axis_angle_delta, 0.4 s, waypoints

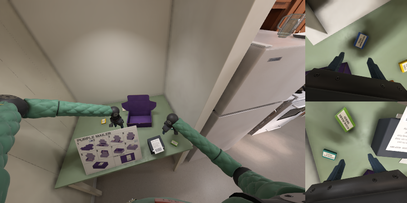R 647 -174 106, 16 8 -98, -58 82 -2, 70. L 723 263 98, -3 1 -100, 49 87 -1, 70. Base. Head -5 41. Camera 149 -5 915, 74 -6 -67, -8 -100 0

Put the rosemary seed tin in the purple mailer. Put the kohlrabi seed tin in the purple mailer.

right position: -8.1 -7.8 -3.1; rotation: 0.03 0.07 1.00 18.8
left position: -2.7 2.6 -2.4; rotation: 0.11 0.09 -0.99 10.5
base: 0.0 0.0 0.0
